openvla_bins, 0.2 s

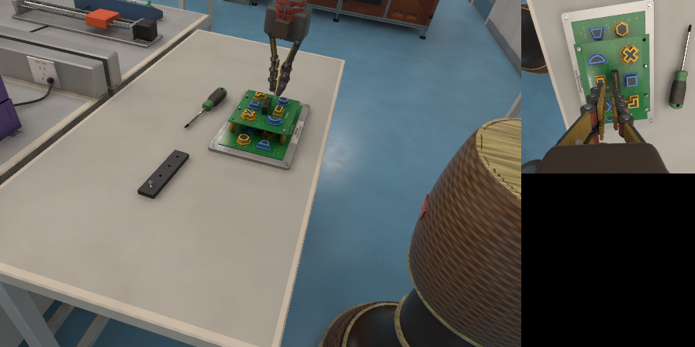R 41 -217 884, -11 75 65, -93 -31 19, 8. Camera 531, 11 -75 -65

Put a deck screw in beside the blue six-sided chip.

156 114 154 133 94 99 11
